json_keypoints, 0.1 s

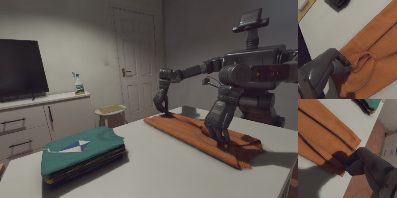R 608 -238 32, -34 0 -94, 94 0 -34, 0, tips 15 40 125, 22 51 126, 4 48 125, -13 47 122, -27 49 109. L 677 120 35, -36 0 -93, -92 14 36, 0, tips 15 -40 125, 21 -51 126, 6 -51 126, -13 -47 122, -28 -49 109. Base. Camera 1131 346 293, -56 -80 -22, -81 58 -7
{"right": {"points": [648.8, -237.7, 144.9, 598.2, -237.9, 35.6, 617.0, -237.8, 28.8], "thumb": [15.5, 39.7, 124.5], "index": [21.8, 51.4, 126.0], "middle": [3.7, 48.3, 124.5], "ring": [-12.7, 46.8, 121.7], "little": [-27.1, 48.6, 109.2]}, "left": {"points": [720.7, 120.1, 147.3, 668.2, 121.2, 39.0, 686.6, 118.4, 31.8], "thumb": [14.8, -39.7, 125.1], "index": [21.1, -51.0, 125.8], "middle": [6.2, -50.8, 125.7], "ring": [-12.9, -46.9, 121.6], "little": [-27.9, -48.8, 109.3]}, "base": [0.0, 0.0, 0.000]}

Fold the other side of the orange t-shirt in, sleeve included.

{"right": {"points": [648.7, -237.4, 145.1, 600.1, -237.6, 34.9, 619.0, -237.7, 28.4], "thumb": [18.5, 63.7, 112.5], "index": [19.8, 38.4, 120.0], "middle": [4.7, 48.3, 122.5], "ring": [-13.7, 54.8, 122.7], "little": [-29.1, 55.6, 110.2]}, "left": {"points": [719.8, 119.2, 148.9, 669.8, 120.6, 39.3, 688.4, 117.8, 32.6], "thumb": [17.8, -65.7, 112.1], "index": [20.1, -39.0, 120.8], "middle": [5.2, -48.8, 122.7], "ring": [-12.9, -54.9, 122.6], "little": [-28.9, -55.8, 110.3]}}
